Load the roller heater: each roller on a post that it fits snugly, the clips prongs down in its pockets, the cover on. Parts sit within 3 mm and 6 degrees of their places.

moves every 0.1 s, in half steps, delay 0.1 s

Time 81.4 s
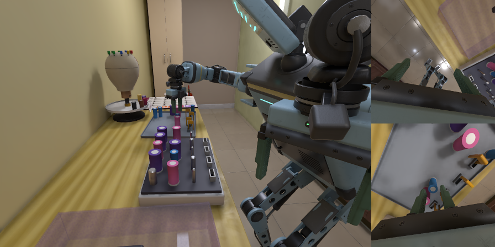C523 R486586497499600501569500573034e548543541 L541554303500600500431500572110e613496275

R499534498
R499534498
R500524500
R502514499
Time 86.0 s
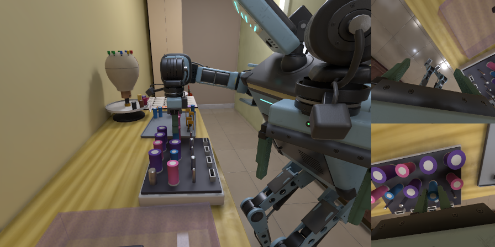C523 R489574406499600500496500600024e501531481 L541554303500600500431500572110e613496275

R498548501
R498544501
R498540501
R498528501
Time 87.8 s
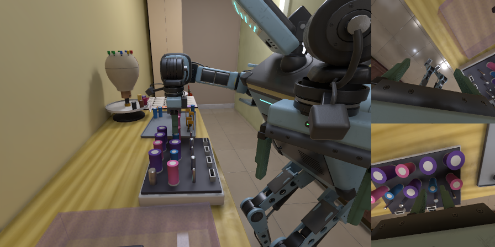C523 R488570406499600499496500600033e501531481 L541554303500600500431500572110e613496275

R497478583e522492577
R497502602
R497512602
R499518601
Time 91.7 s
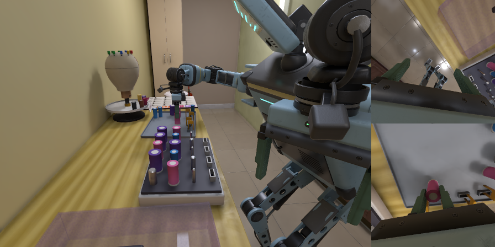C523 R487586485499600500496500600031e542543538 L541554303500600500431500572110e613496275

R500398487e476472485 Le500502500
R504406472e467466477
R508430441
R514460412
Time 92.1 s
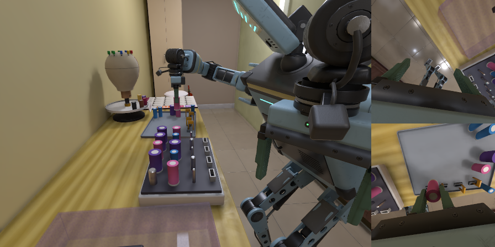C523 R487565481499600500496500600031e537537535 L541554303500600500431500572110e613496275

R516484398
R517496394
R517502396e443482440
R517502394e446476435
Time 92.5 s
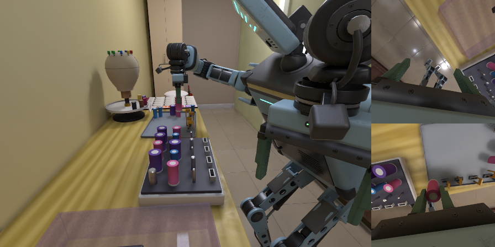C523 R491561458499600501496499600031e524533525 L541554303500600500431500572110e613496275

R517500394e448476430
R517500394
R517500394
R515500395
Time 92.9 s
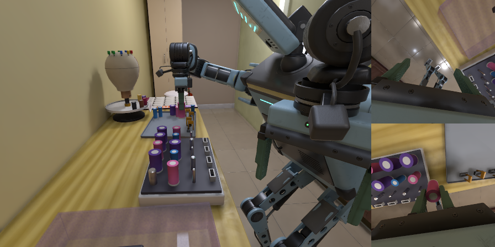C523 R494562434499600501496499600031e512528509 L541554303500600500431500572110e613496275

R515500396e464484413
R517500394e470480407
R517500394e476484405
R517500394e482488403
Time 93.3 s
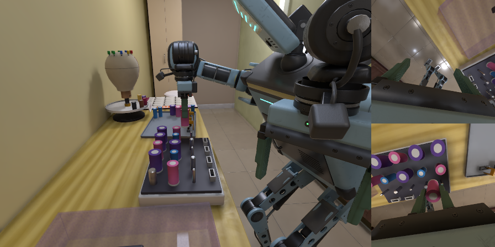C523 R498562411499600501496499600031e504524488 L541554303500600500431500572110e613496275

R515500395e489486401
R515502396
R515508396
R516516405
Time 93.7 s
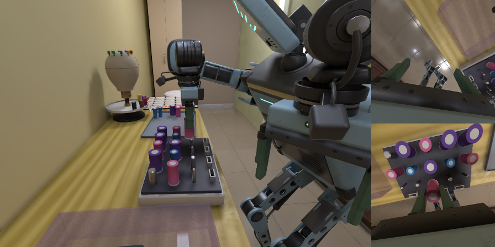C523 R501562387499600501496499600031e501522465 L541554303500600500431500572110e613496275

R510530434
R504536465
R501528489
R499514498
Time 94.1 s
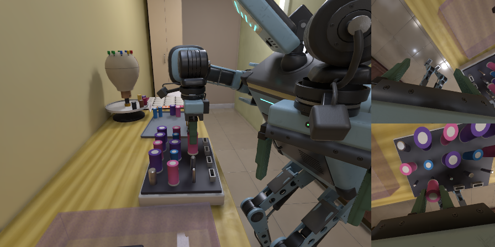C523 R503568375499600500496500600031e502524451 L541554303500600500431500572110e613496275

hold
hold
R501506502
R500512500
R500516500
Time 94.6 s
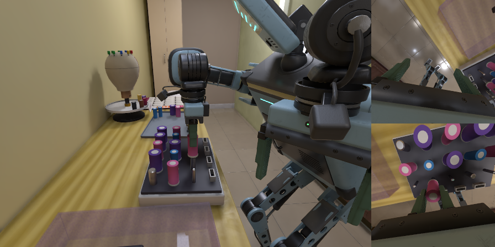C523 R503570375499600500496500600031e501525451 L541554303500600500431500572110e613496275

R500518500
R500526500498500501500
R500538500
R500544500
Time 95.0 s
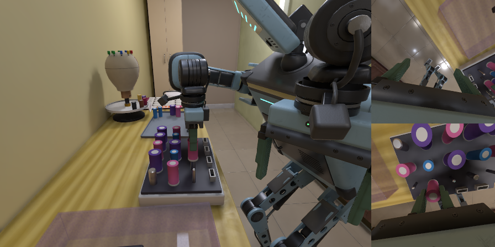C523 R503573375499600499496501600031e501527451 L541554303500600500431500572110e613496275

R500546500e497516503
R500546500
R500540500
R500526500
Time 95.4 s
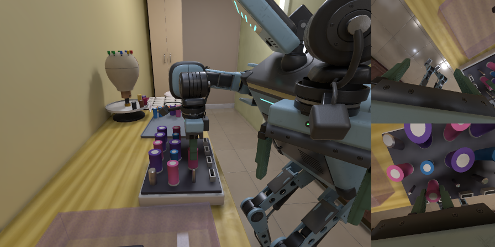C523 R503582374498600499496501600031e500531452 L541554303500600500431500572110e613496275

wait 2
R498512501
R498506501500500500510
R500506500500500500509
hold
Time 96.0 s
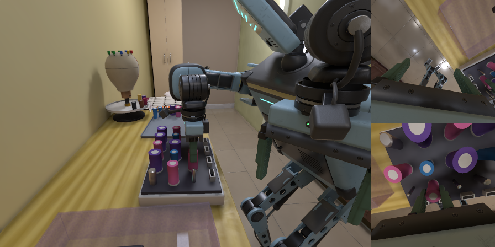C523 R503583374499600499496501600032e500531452 L541554303500600500431500572110e613496275

R500500500
R500494500
R500474500
R500450500
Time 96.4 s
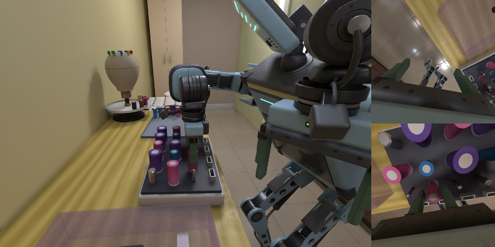C523 R503583375499600499496501600040e500532452 L541554303500600500431500572110e613496275

R499426504
R500414515500500500494
R501436548
R502472585
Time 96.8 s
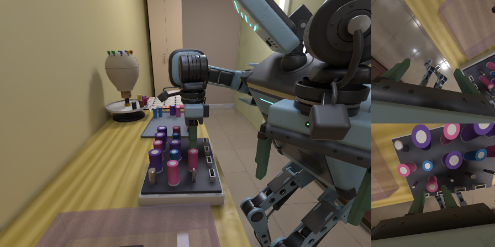C523 R503568376498600499496501600039e501524453 L541554303500600500431500572110e613496275

R504496604502502499500e497498597
R504504606502504499500e503502602
R504508604e508510604
R504510604499504498500e515516605
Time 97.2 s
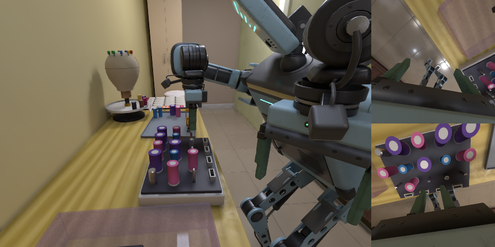C523 R504565397498600499498501600034e501523473 L541554303500600500431500572110e613496275

R504510604501504497500e522516600
R504508606502504499500e531514603
R504508606502504499500e539516601
R504508604502504499500
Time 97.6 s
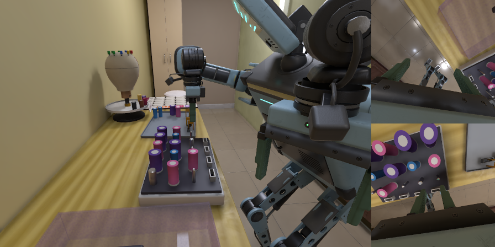C523 R505567420499600499501501600034e506527496 L541554303500600500431500572110e613496275

R504508604502504499500
R504508604500504500500
R504508604500504500500
R504508604502504499500e577518583
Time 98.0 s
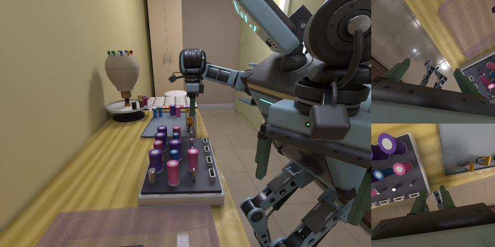C523 R506568443499600499504501600034e518532517 L541554303500600500431500572110e613496275

R503508602502504499500
R503508602502504499500
R504508604502504499500
R502508604500504500500
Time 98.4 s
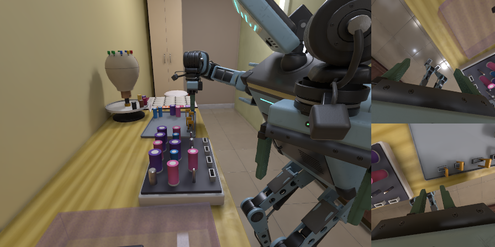C523 R507570466499600500507500600034e536537534 L541554303500600500431500572110e613496275

R502508604500506500500
R504508604
R504508604502504499500
R504508604502504499500e574518521
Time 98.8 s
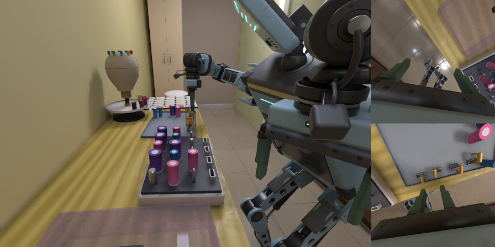C523 R507572490499600500510501599034e556542544 L541554303500600500431500572110e613496275

R503508602502504499500e566518515
R503508602500504500500e557514509
R502508604500504500500e559504506
R503512602503504501500e556486503 Le499506496
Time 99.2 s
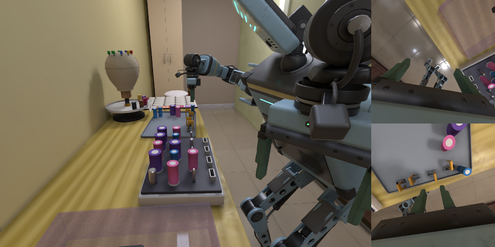C523 R508574513500600500513500599034e572546548 L541554303500600500431500572110e613496275

R502522598503504501500e549474501
R503532587e540480500
R502540558e527494500
R500544525e515500500
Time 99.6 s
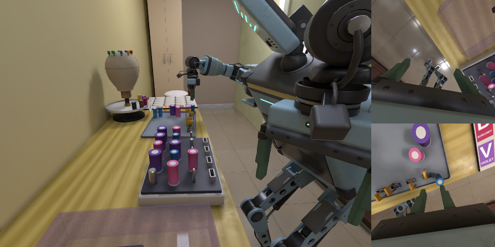C523 R509579535500600500516500599034e583542548 L541554303500600500431500572110e613497274

R498530507
R500514500
hold
hold
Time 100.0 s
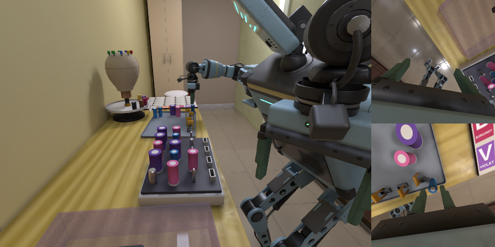C523 R509585538499600501516500599034e585542548 L541554303500600500431500572110e613497274

hold
R501512497
R503526497
R504534499
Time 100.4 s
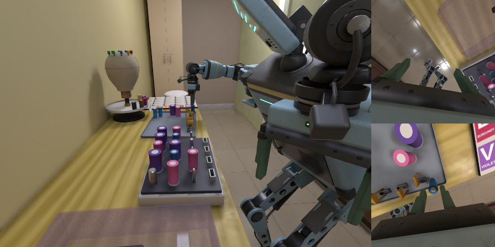C523 R510587538499600501516499599034e585542548 L541554303500600500431500572110e613497274

R502536499
R500526500
R500514500
R500506500
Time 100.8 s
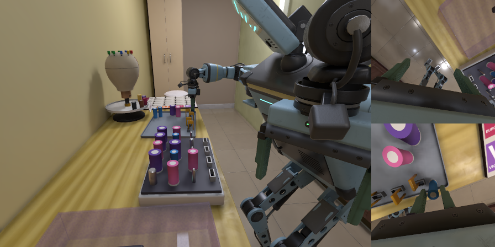C523 R510594538499600501516499599034e586541548 L541554303500600500431500572110e613497274

hold
hold
R500500500500500500486
hold
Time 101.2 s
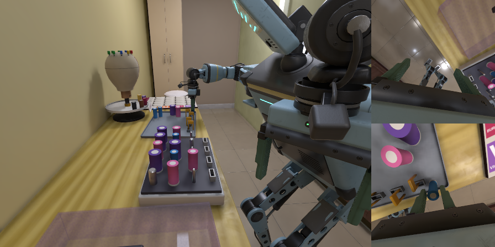C523 R510594538499600501516499599033e586541548 L541554303500600500431500572110e613497274

hold
hold
R500496500
R498474501
R498446501e492506501
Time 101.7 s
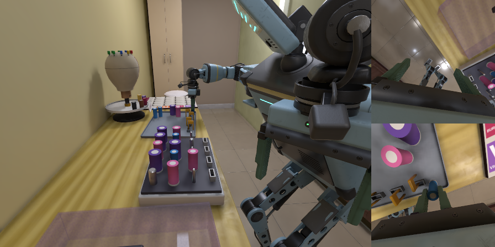C523 R510594538499600501516499599024e586541548 L541554303500600500431500572110e613497274

R500418500
R501400497
R501398483e477472499
R499406463e474460498
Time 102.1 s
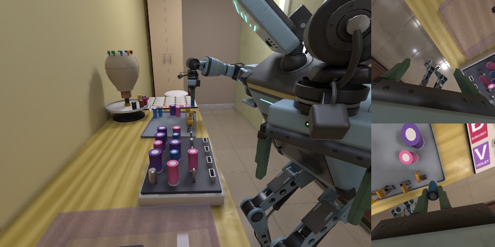C523 R510577538499600501516500599024e584541548 L541554303500600500431500572110e613497274

R497436432499498498500e472462496
R497468404e461486498
R495488392500498500500
R496496388498496501500
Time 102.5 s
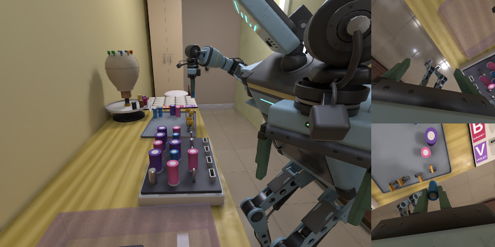C523 R509562523500600501515499599024e577535548 L541554303500600500431500572110e613497274

R496502388497496499500
R496502388499496498500
R496502390500496500500
R497502392498496501500
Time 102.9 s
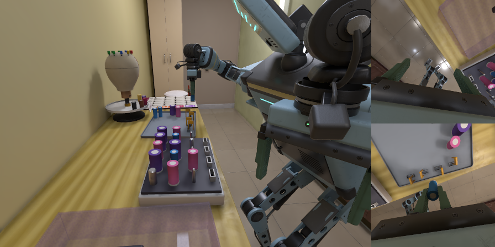C523 R508562499500600501512499599024e560539545 L541554303500600500431500572110e613496274

R496500390497496499500e397516455 Le500502500
R496500390499496498500e396502445
R496498388500496500500e403490439 Le502500499
R496500388498496501500e415478437
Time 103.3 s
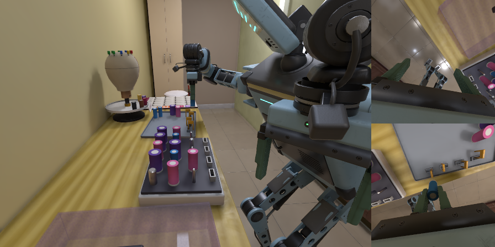C523 R507562474500600501509500600024e537542536 L541554303500600500431500572110e613497275

R496500390498496501500e424466432 Le501496502
R496500390498496501500e433454427 Le501500502
R497500392498496501500e442448422
R496500390498496501500e443458413
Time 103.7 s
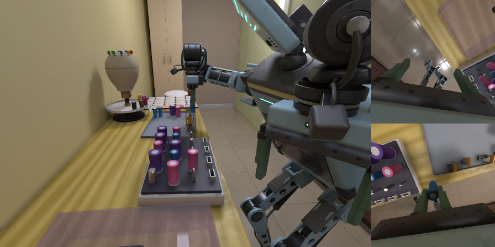C523 R506562450500600500506500600024e520535520 L541554303500600500431500572110e613496275

R494500391498496501500e444474404
R494500391498496501500e450482403
R496500390498496501500e458480396
R497500392500496500500
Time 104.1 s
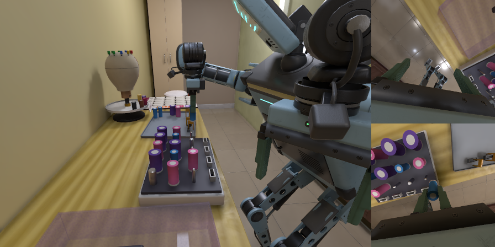C523 R505562425499600500503500600024e507528499 L541554303500600500431500572110e613496275

R496500390498496501500
R496500388498494501500
R494500391
R494500391498496501500e498488396
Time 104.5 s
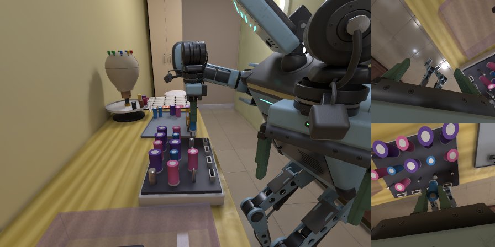C523 R505562400499600500499500600024e501525475 L541554303500600500431500572110e613496275

R496502390498496501500
R496502390498496501500
R495506392
R495514399
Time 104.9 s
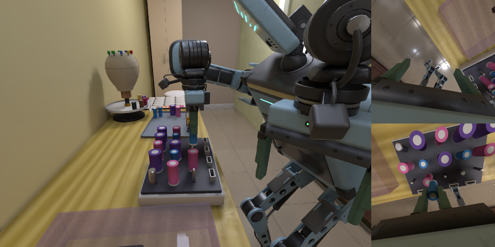C523 R504562376499600500497500600024e502523451 L541554303500600500431500572110e613496275

R496528428498498501500
R498538461
R496530487
R497514499500500500500
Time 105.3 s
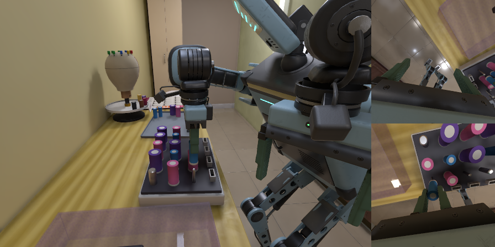C523 R503568359499600500496500600024e506526435 L541554302500600500431500572110e613496275

hold
R500500500
hold
hold
R500506500
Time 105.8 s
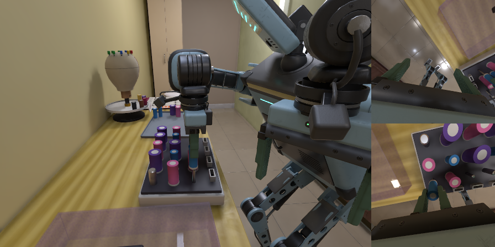C523 R503569359499600500496500600024e505527435 L541554303500600500431500572110e613496275

R502512499
R502516499
R502520499
R500528500
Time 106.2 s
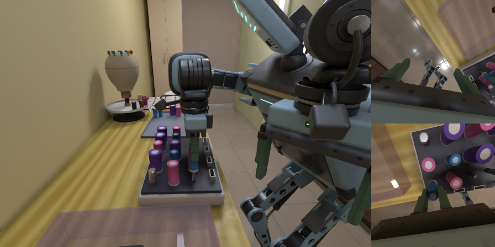C523 R503572359499600500496500600024e505528435 L541554303500600500431500572110e613496275

R500536500
R500542500
R500542500
R500540500
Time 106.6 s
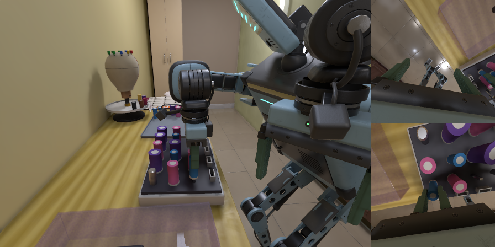C523 R503579359499600500496500600024e504531435 L541554303500600500431500572110e613496275

R500536500
R500524500
R500516500
hold
hold
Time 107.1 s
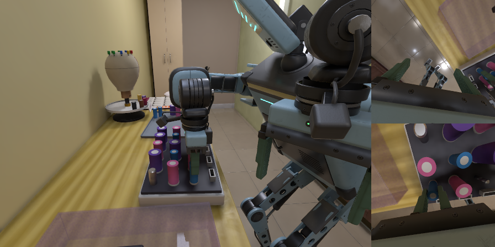C523 R503583359499600500496500600024e504534436 L541554303500600500431500572110e613496275

R500510500
R500506500500500500510
R500504500500500500509
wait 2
R500496500
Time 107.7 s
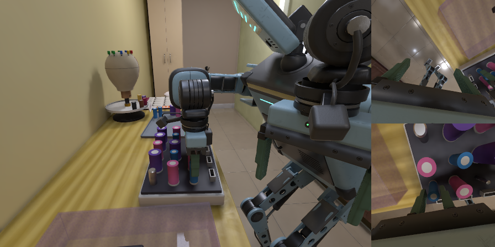C523 R503583359499600500496500600033e504534436 L541554303500600500431500572110e613496275

R500474500
R498448501
R499420504
R500408515500500500508e508446506
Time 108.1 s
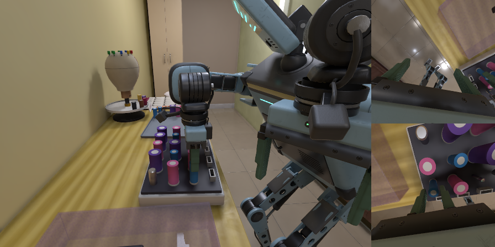C523 R503577359499600499496500600033e504531436 L541554303500600500431500572110e613496275

R495436550e494460546
R490472587
R486496607
R488506609501502497500
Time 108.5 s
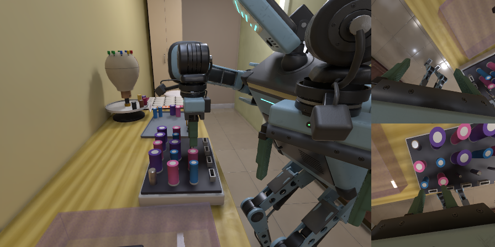C523 R502563370499600499496501600041e503524446 L541554302500600500431500572110e613496275

R490508608
R490510608500502500500
R489510609500502500500
R488510609502502499500e513508607
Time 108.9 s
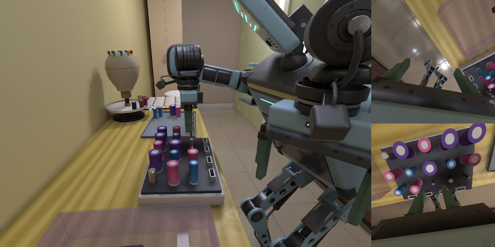C523 R500565394499600499497501600041e500527469 L541554302500600500431500572110e613496275

R488510609502502499500
R490508608502502499500
R490508606502502499500
R488508607
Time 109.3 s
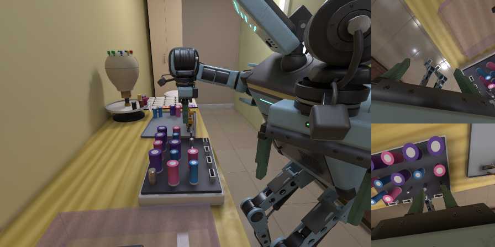C523 R498567418499600499499501600041e504530493 L541554303500600500431500572110e613496275

R489510609502502499500
R488510607500504500500e555512587
R488508607500504500500
R490508606
